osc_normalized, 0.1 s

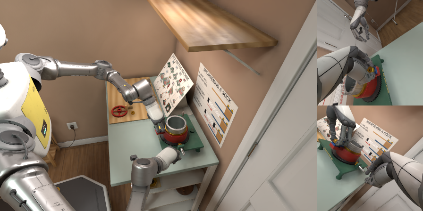R 607 -229 138, 39 16 -91, 84 34 42, 7, tips 17 39 135, 26 62 136, 7 62 135, -10 43 72. L 617 -25 144, 24 3 -97, -14 99 0, 17, tips 17 -38 133, 25 -70 134, 6 -71 134, -11 -44 66. Base. Camera 345 -651 898, 30 69 -66, 93 -37 4

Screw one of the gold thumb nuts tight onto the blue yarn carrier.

[0.000, 0.000, 0.000, 0.000, 0.000, 0.000, 0.88, 0.000, 0.000, 0.000, 0.000, 0.000, 0.000, 0.000, 0.000, 0.000, 0.000, 0.000, 0.000, 0.000, 0.000, 0.000, 0.001, 0.000, -0.056, 0.96, -0.003, 0.012, 0.010, 0.002, -0.013, 0.006, 0.001, -0.009, 0.007, 0.000, -0.003, -0.008, 0.000, 0.000, 0.000]
